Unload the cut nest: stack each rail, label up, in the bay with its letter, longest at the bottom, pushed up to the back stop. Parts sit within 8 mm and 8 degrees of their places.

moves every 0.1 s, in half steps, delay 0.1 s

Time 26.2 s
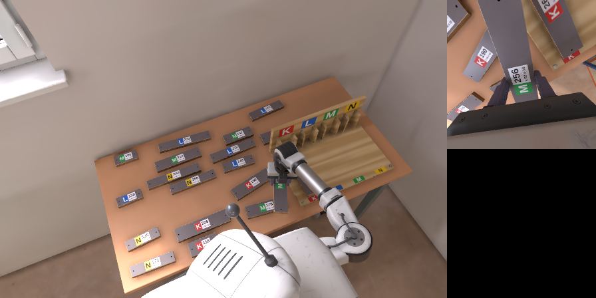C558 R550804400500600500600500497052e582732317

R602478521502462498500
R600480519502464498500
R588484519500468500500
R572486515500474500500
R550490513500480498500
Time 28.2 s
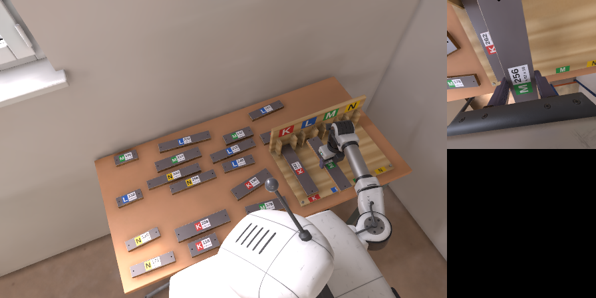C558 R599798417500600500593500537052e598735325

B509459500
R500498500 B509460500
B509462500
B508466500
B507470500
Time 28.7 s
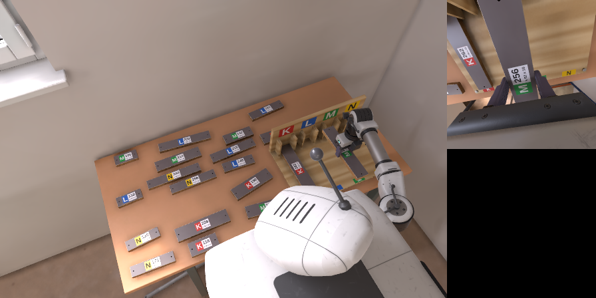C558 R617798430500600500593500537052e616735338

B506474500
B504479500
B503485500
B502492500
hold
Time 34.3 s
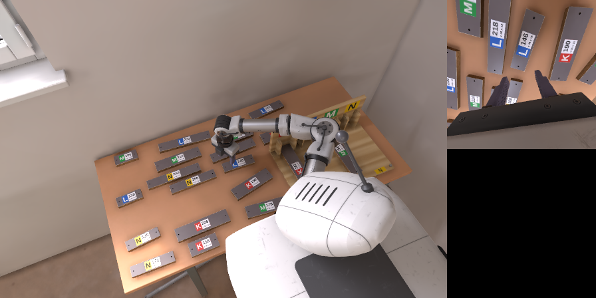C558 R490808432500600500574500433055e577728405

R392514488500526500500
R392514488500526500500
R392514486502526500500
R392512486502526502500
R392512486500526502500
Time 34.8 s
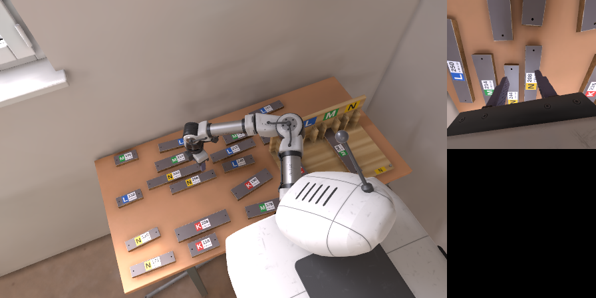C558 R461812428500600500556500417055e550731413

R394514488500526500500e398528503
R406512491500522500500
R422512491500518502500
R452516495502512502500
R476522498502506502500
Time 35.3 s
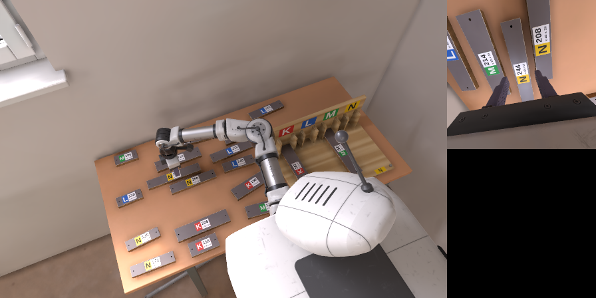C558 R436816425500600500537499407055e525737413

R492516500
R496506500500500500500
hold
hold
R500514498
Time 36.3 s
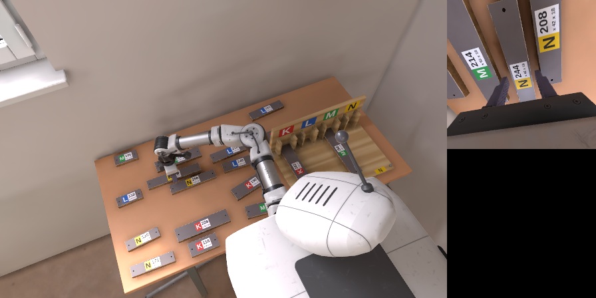C558 R434828424500600500536500407055e520743413

R500518500500500500460
R500508500500500500460
hold
R500502500500500500460
R500502500500500500490
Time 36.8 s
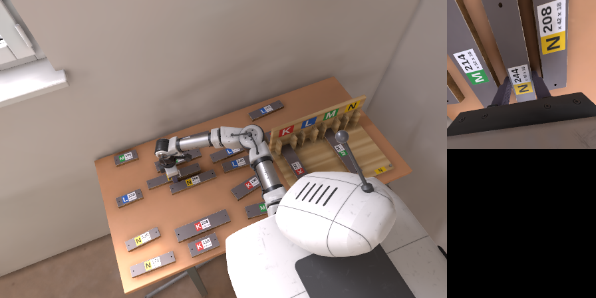C558 R434831424500600500536500407042e520746413

R500502500500500500490
R500502500500500500490
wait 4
R500482500
R502462500
R516444502500496500500
R536438503500492500500
R564442507500488500500
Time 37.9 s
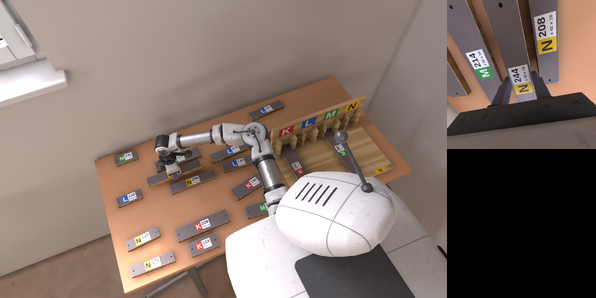C558 R436823424500600500538500407042e522742413

R586450509500482500500
R596454509500480500500
R598456509498480500500
R598454511498480498500
R600454511500480498500
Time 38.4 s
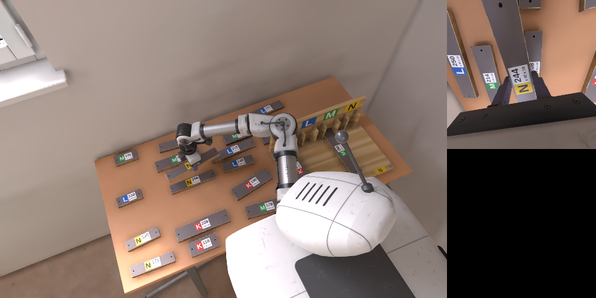C558 R462808427500600500554500416042e550729413

R598454511500480500500
R598454509500480500500
R598454509500480498500
R598456509498478498500e587486463
R596454511498478500500
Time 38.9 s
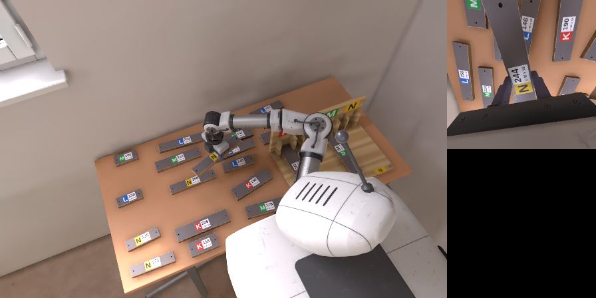C558 R486796430500600500568501427042e570723406

R598454511500480500500e583494455
R598456511500480498500e581516459
R598460509500480498500e577526459
R600466511500480500500e571514451
R604474514500478500500
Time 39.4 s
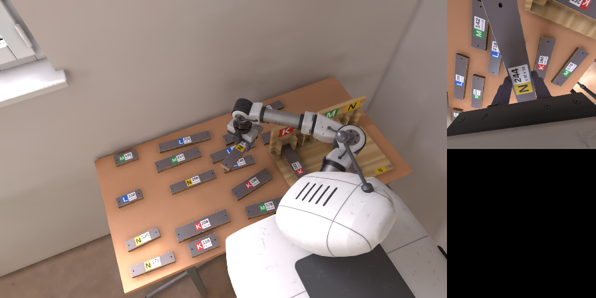C558 R513785433500600500581501442042e593725395

R606484512500478498500
R606492512498478498500
R606496514498478500500
R606498514500478500500e549506441
R606500512500478500500e541500443
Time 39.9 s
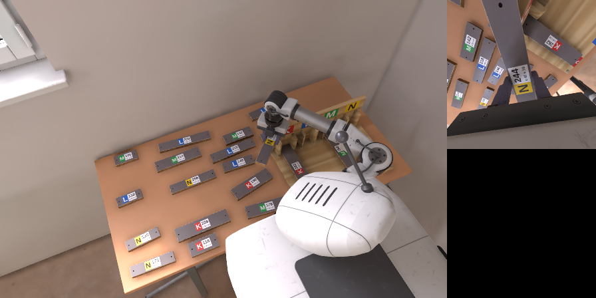C558 R542782437499600499592500460042e610728379

R606500514500478500500e537508447
R608498514500478500500e535518451
R608498514500478498500
R608498512500478498500
R606500512502478500500
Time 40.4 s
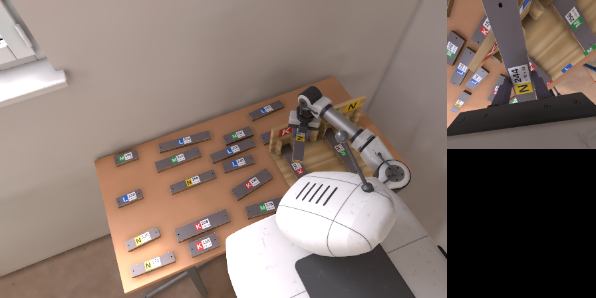C558 R572782440500600499598500480042e620731365

R606500514502476500500
R608498514500476498500
R608498514500478500500
R606498514500478500500
R606502514500478498500
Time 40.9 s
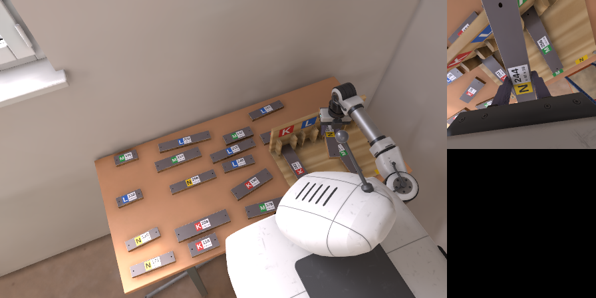C558 R601782443499600500600501501042e624734357

R606506514500478498500
R606514514502478500500
R604524514502478500500
R600536513500478498500
R594546513500480498500
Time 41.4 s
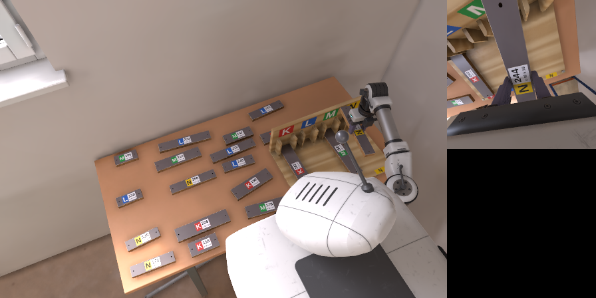C558 R630786446499600500598501522042e625738356

R588558511502482498500
R580566511502484500500
R560576509500488500500
R536582509500492498500
R514568506
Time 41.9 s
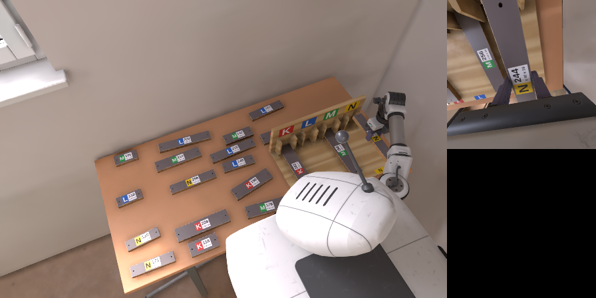C558 R651804448499600499593501536042e624746362

R504546502502498500500
R500522500
hold
hold
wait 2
R496514510
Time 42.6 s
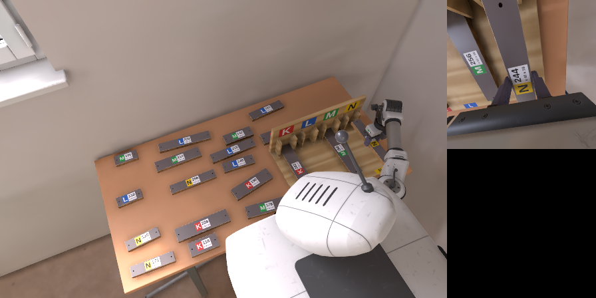C558 R652813449500600500593500537042e624752363

R492532518
R488550528
R484556532
R484552532
R488542528
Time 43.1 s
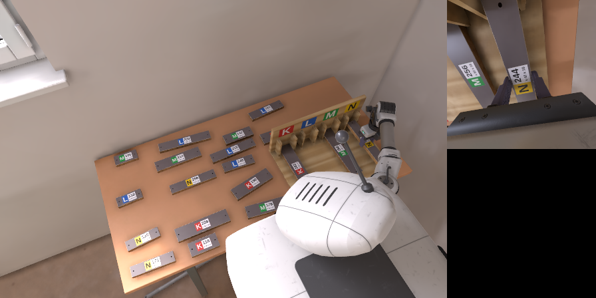C558 R649823454499600500593501537042e621757368

R492526520
R496512512500500500515
R498502506
R498502504
hold
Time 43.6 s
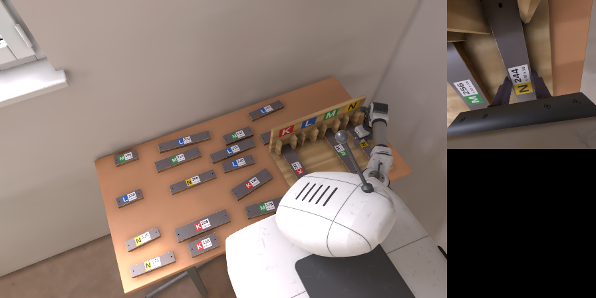C558 R647829459500600499593501537048e617760374

hold
hold
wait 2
R500480500
R496460498
R480446494
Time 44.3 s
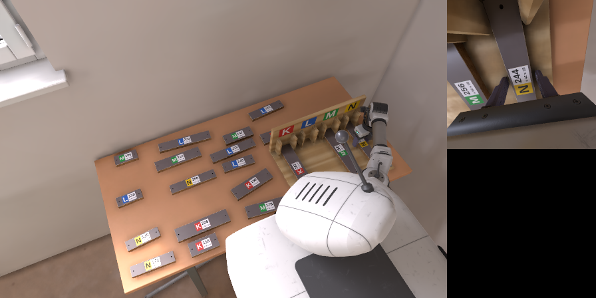C558 R647828459499600500593501537057e617759374

R456446489
R428454483
R404466477500502500500
R394472474500506500500e521488462
R392472474498508500500e512494474
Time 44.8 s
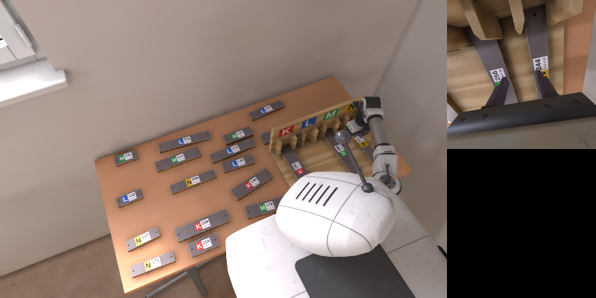C558 R632815456500600500593500537057e623752365

R394472474498514502500e506494486
R394472474498522502500e504486490
R392472476500530502500
R392472476500534500500
R394474476498534500500
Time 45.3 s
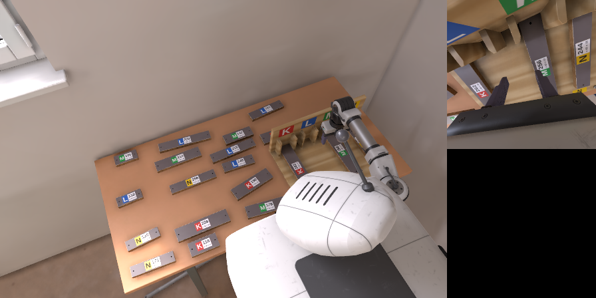C558 R604807449500600500598500520057e625749361

R394474476498534502500
R392480474500536502500
R392486474500538502500
R390494476500538502500
R392500476500536500500e475498544
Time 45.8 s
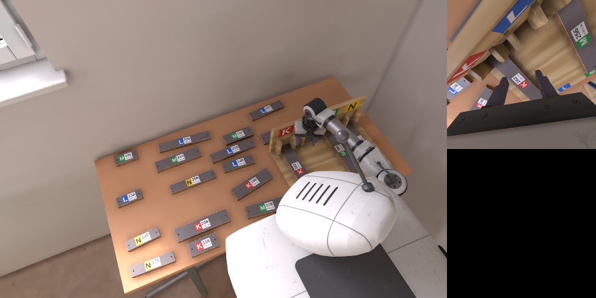C558 R574800442500600500599500487057e622745365

R392504474498536500500
R392508474500536500500
R392514476500538500500
R392516476500538502500
R392516476500536502500
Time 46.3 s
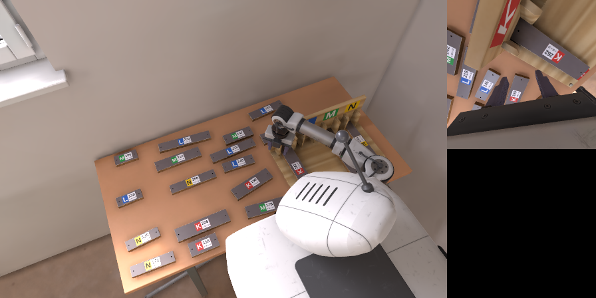C558 R545802436501600500589499454057e614743378

R392518476500536502500e449508559
R392518476500536500500e439508563
R392518476500536500500e431506563
R392516476500536500500e427508561
R394516476500536502500e421510557
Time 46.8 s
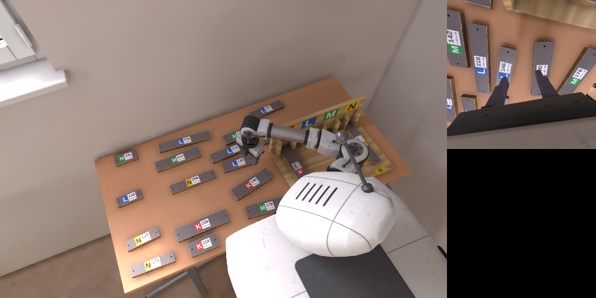C558 R515807429500600500569500427057e599744395

R394518476500536502500
R394518476500534502500
R392516476500528500500
R392516476500520500500
R392516476500512502500
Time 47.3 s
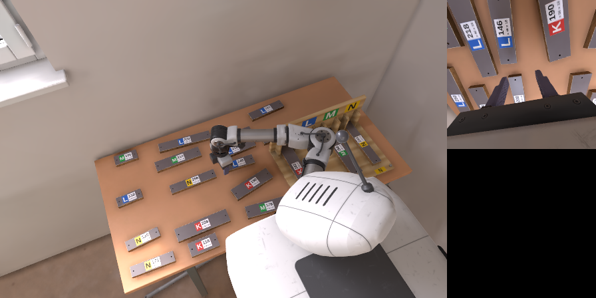C558 R486811423500600500543500410057e575746409

R394516478500508502500
R400516479
R410516481
R440522487
R468524494e472522504
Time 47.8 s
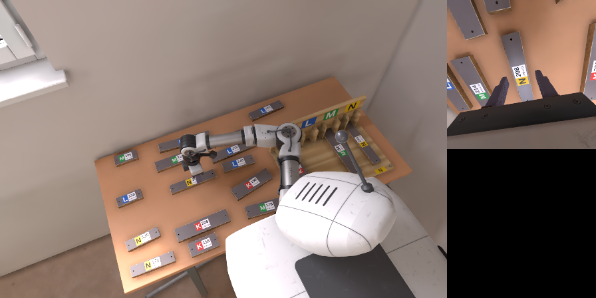C558 R458816417500600499537499407057e548749416

R488516498
hold
hold
hold
R500514502
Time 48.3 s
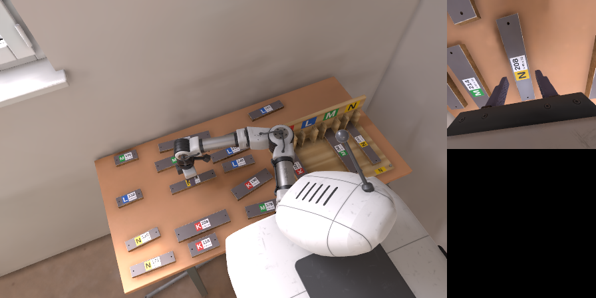C558 R454820416500600500537500407057e544752416

R500528502
R500538500
R500540500
R500536500
R500530500500500500460
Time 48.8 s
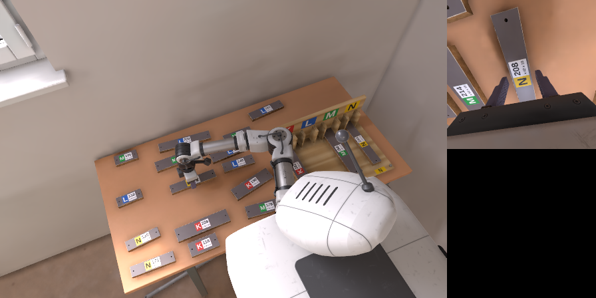C558 R454828416500600500537500407057e544755416

R500518500500500500460
R500508500500500500460
hold
R500500500500500500460
R500500502500500500490
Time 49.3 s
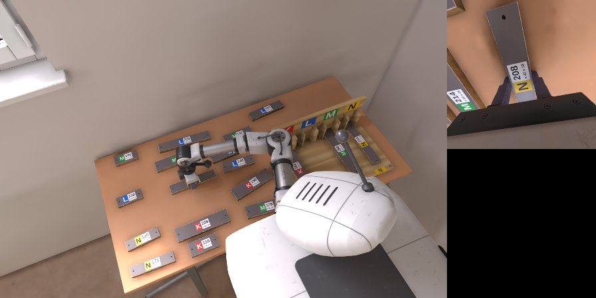C558 R454831416500600500537500407042e543757416

R500500502500500500490
R500500500500500500490
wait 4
R500482500
R502462500
R516444502500496500500
R536434505500492500500
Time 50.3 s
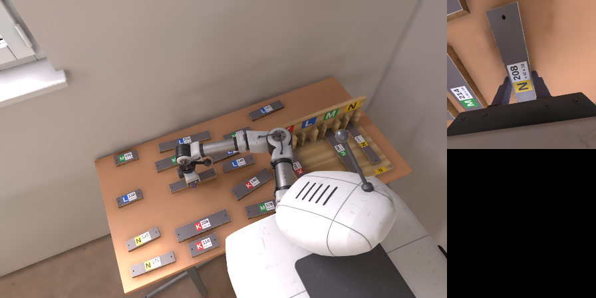C558 R454828416500600500537500407042e544755416

R562438511500486500500
R582444513500480500500
R592448515500478498500
R594448517500478498500
R594448515500480500500
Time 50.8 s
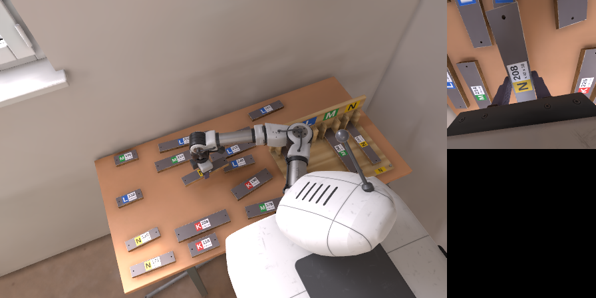C558 R471811419500600500550500413042e562746413

R594448515500480500500e589482465
R594448517500478498500
R594448517498478498500
R592446515500478498500
R592448515500480500500
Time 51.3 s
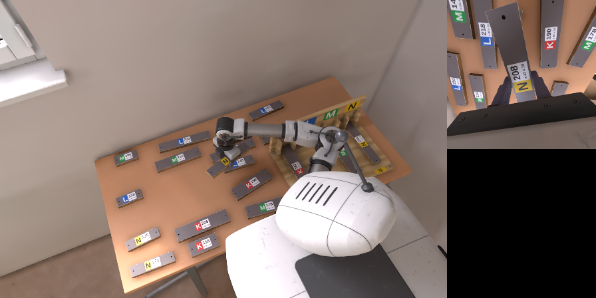C558 R497797424500600500566500425042e586740404

R596450517500480500500
R598456517500478498500e567496445
R600464517500476498500
R602474519498476498500
R604486520498476500500e555492437
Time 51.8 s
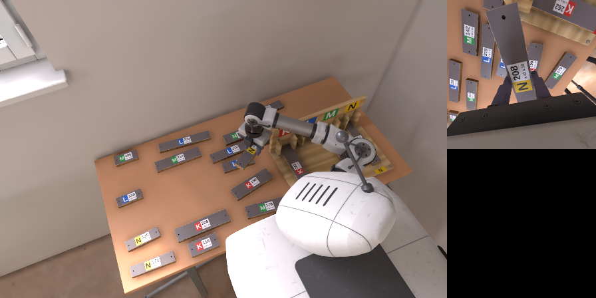C558 R524784428500600500580501441042e604738389

R606494520500476500500e551484433
R606496520502476500500e545490435
R606498520500476498500e539510445
R608500520500474498500e533518450
R606500520500474500500e531510448
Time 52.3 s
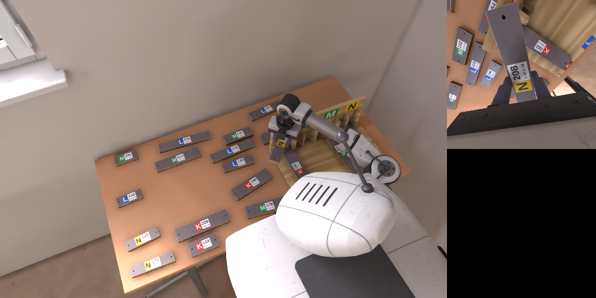C558 R553782434500600500592500460042e618737372

R606500520500476500500e523482448
R606500520500476500500e519478452
R606498520500476500500e514498466
R608498520500474498500
R608500522502474498500
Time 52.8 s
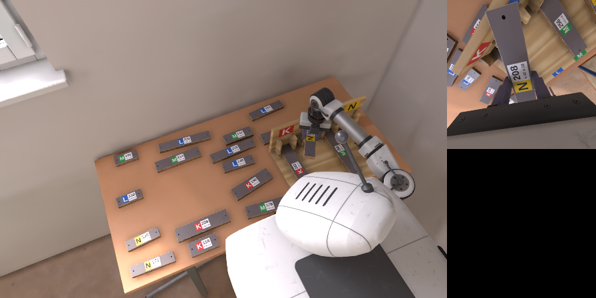C558 R582782439499600499598501483042e624736360

R606500520502476500500
R606502520500476500500
R606506520500476498500
R604516522500476498500
R602526521502476500500
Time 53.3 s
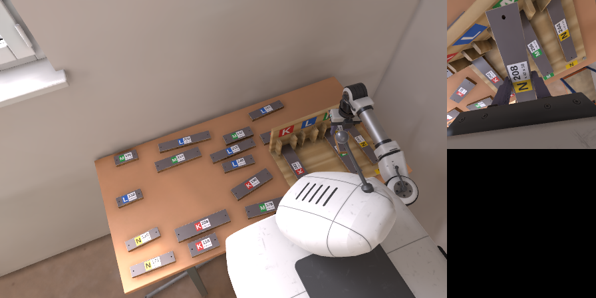C558 R611783444500600499600501506042e626739356

R600536519502476500500
R598542519502476498500
R596546521502478498500
R590552519500478498500
R572564517500482498500
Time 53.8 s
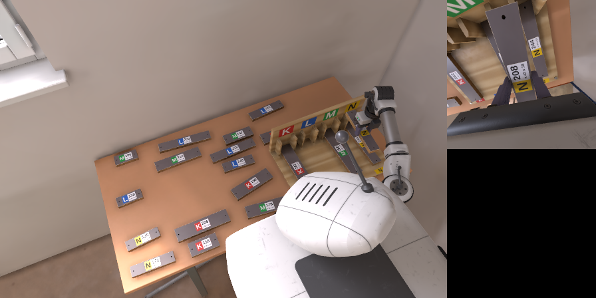C558 R639794449499600500596501527042e625744360

R550572513502488500500
R526562508
R508546504
R500522502500498498500
hold
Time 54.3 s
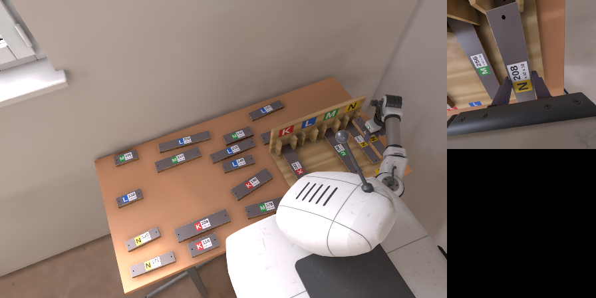C558 R651811451500600500593500537042e623752365

hold
hold
hold
R496512510
R492528520498502500500
R488544530
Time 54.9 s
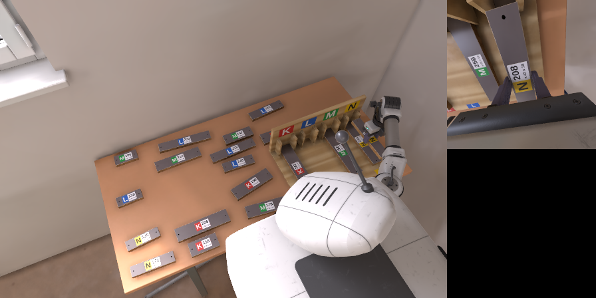C558 R650812452500600500593500537042e623753366

R485550536
R485544536
R488534530
R492522520
R496512512500500500515
